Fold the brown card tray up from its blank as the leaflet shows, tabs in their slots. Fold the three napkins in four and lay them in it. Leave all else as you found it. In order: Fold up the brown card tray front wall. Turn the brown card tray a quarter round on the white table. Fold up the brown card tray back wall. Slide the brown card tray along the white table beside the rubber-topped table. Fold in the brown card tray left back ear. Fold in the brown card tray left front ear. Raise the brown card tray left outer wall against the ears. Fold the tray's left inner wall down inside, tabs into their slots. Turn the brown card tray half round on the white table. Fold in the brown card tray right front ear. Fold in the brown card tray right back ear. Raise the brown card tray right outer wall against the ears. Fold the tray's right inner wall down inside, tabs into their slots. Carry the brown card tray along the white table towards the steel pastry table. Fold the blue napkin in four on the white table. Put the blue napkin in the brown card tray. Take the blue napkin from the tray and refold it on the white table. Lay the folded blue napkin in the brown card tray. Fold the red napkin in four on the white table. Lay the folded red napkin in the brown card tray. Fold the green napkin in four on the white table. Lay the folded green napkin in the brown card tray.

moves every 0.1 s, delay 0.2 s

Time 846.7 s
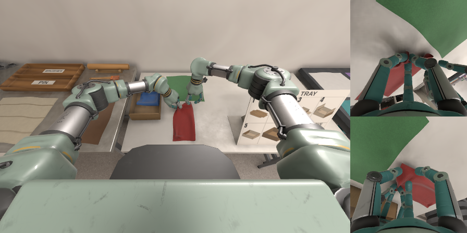C557 R527639369497600498522498402032t500476646i521512647m479512646e576563320 L506647365544589510526476593003t500507648i508494648m491493647e425576318 E500557

R499501499500494500500
R497503500500489500500
R495506500500484500500
R495506501500483500500
R495507501500482500500
R496507501500484500500
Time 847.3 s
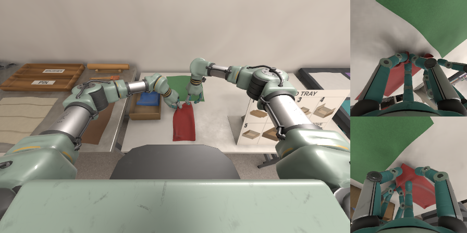C557 R527641369497600497531498405032t500476646i521512647m479512646e575564320 L506647365544589510526476593003t500507648i508494648m491493647e425576318 E500557

R497509500500488500500
R498510499
R499511499
R499511498
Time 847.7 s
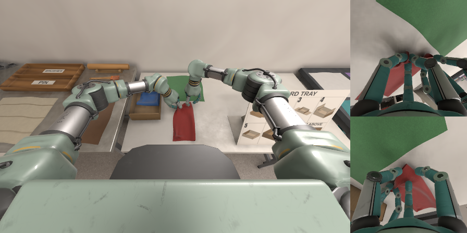C557 R525643370498600496548498412032t500476646i521512647m479512646e572567320 L506647365544589510526476593003t500507648i508494648m491493647e425576318 E500557

hold
R500503498
hold
hold
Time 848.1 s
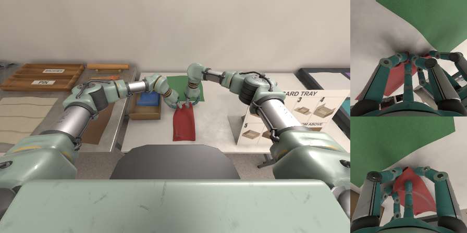C557 R525648370498600496550498413032t500476646i521512647m479512646e570570320 L506647365544589510526476593003t500507648i508494648m491493647e425576318 E500557

hold
R500499499
R500500499
R500501499
R500502498
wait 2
